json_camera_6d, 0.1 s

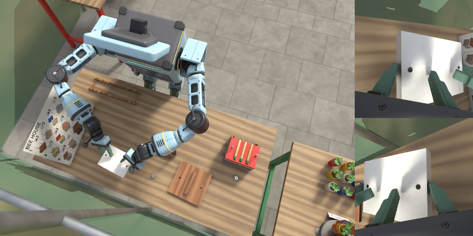R -403 204 1428, 23 81 54, -87 -7 48, 55. L -285 261 1403, -58 42 70, -70 -70 -16, 55. Base. Camera 1540, -3 -33 -94
{"right": {"position": [-0.403, 0.204, 1.428], "rotation": [-0.429, 0.583, -0.690, -0.874, -0.074, 0.481], "gripper": 0.055}, "left": {"position": [-0.285, 0.261, 1.403], "rotation": [-0.422, 0.583, -0.694, -0.700, -0.696, -0.160], "gripper": 0.055}, "base": [0.000, 0.000, 0.000]}

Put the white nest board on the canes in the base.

{"right": {"position": [-0.356, 0.194, 1.408], "rotation": [-0.497, 0.542, -0.678, -0.849, -0.141, 0.510], "gripper": 0.053}, "left": {"position": [-0.251, 0.258, 1.381], "rotation": [-0.496, 0.540, -0.680, -0.629, -0.763, -0.149], "gripper": 0.054}, "base": [0.000, 0.000, 0.000]}
